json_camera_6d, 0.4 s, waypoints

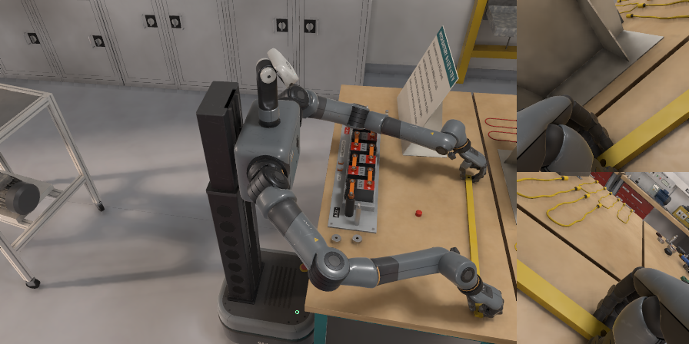R 651 402 1280, 7 72 69, 96 14 -25, 16, tips 16 30 123, 25 62 125, 6 62 124, -13 42 56. L 810 22 1667, 7 73 68, -96 -14 25, 19, tips 16 -26 124, 25 -62 124, 6 -61 125, -13 -40 67. Base. Camera 1229, -7 -73 -68
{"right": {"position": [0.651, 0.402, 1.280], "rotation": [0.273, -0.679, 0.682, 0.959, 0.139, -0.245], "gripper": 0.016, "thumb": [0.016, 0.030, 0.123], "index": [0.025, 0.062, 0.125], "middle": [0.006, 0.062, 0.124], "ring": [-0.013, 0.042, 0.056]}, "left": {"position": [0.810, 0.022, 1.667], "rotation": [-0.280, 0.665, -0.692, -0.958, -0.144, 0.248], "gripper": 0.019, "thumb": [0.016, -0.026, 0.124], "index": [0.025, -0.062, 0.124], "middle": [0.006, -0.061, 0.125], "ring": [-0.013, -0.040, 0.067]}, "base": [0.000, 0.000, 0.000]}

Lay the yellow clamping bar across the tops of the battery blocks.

{"right": {"position": [0.651, 0.397, 1.275], "rotation": [0.273, -0.679, 0.682, 0.959, 0.141, -0.245], "gripper": 0.001, "thumb": [0.021, 0.061, 0.111], "index": [0.024, 0.047, 0.119], "middle": [0.006, 0.046, 0.117], "ring": [-0.013, 0.042, 0.056]}, "left": {"position": [0.809, 0.019, 1.665], "rotation": [-0.278, 0.665, -0.693, -0.958, -0.142, 0.249], "gripper": 0.001, "thumb": [0.020, -0.060, 0.111], "index": [0.024, -0.046, 0.118], "middle": [0.006, -0.045, 0.117], "ring": [-0.013, -0.040, 0.061]}, "base": [0.000, 0.000, 0.000]}
